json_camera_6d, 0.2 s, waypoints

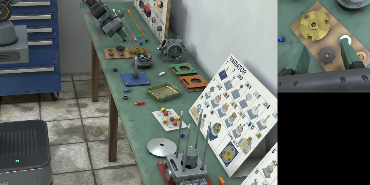R -92 -288 2218, 64 76 14, -36 45 -82, 64. Base. Camera 946, 6 -86 -50
{"arm": {"position": [-0.092, -0.288, 2.218], "rotation": [0.683, -0.475, -0.555, -0.357, 0.447, -0.820], "gripper": 0.064}, "base": [0.000, 0.000, 0.000]}

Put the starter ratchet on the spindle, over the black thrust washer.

{"arm": {"position": [-0.093, -0.279, 2.223], "rotation": [0.683, -0.475, -0.555, -0.356, 0.447, -0.821], "gripper": 0.064}, "base": [0.000, 0.000, 0.000]}
